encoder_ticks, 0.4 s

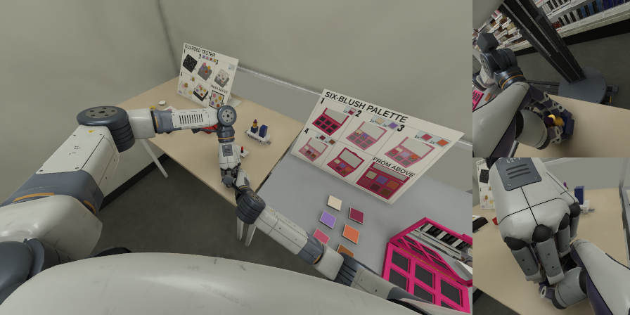R joints 17 14 -63 111 -20 -64 111, 453 102 17, 28 69 -67, 93 -37 0, 13, tips 17 28 124, 16 65 125, 7 45 62, -10 43 56, -22 42 51. L joints 78 29 -96 84 116 -89 -111, 454 104 58, 0 -1 -100, 96 29 0, 14, tips 16 -32 124, 24 -59 125, 6 -61 125, -9 -40 59, -21 -39 54. Torso joints 738. Base. Head 9 52. Camera 124 12 592, 61 9 -79, 15 -99 0
2236,2210,1329,3312,1820,1323,3312,13,17,28,124,16,65,125,7,45,62,-10,43,56,-22,42,51,2939,2377,959,3007,3372,1032,789,14,16,-32,124,24,-59,125,6,-61,125,-9,-40,59,-21,-39,54,738,0,0,2048,2148,2640

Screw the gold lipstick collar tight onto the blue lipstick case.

2239,2209,1329,3309,1826,1322,3310,0,16,41,120,17,52,121,7,45,62,-10,43,56,-21,41,51,2943,2357,950,2997,3358,1000,742,18,16,-28,125,24,-63,125,6,-64,126,-9,-40,60,-21,-39,55,738,0,0,2048,2148,2640
